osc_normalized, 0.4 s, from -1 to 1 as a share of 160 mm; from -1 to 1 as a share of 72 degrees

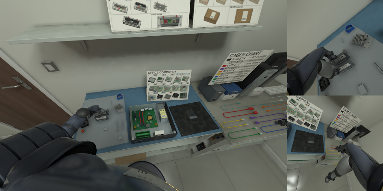R 410 -410 434, 0 0 -100, 100 0 0, 96, tips 15 -12 123, 21 106 124, 4 106 125, -13 107 122, -28 104 102. L 347 502 99, 0 0 -100, -83 -56 0, 21, tips 15 -29 124, 24 -65 125, 6 -65 126, -10 -40 66, -21 -39 60. Base. Camera 122 28 788, 60 24 -76, 37 -93 0

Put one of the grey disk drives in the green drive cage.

[0.000, 0.000, 0.000, 0.000, 0.000, 0.000, -1.00, 0.000, 0.000, 0.000, 0.000, 0.000, 0.000, 0.000, 0.000, 0.000, 0.000, 0.000, 0.000, 0.000, 0.000, 0.000, 0.002, -0.005, -0.112, -0.001, 0.003, 0.000, 0.56, 0.000, 0.000, 0.000, 0.000, 0.000, 0.000, 0.000, 0.000, 0.000, 0.000, 0.000, 0.000, 0.000, 0.000, 0.000, 0.000, 0.000, 0.000]
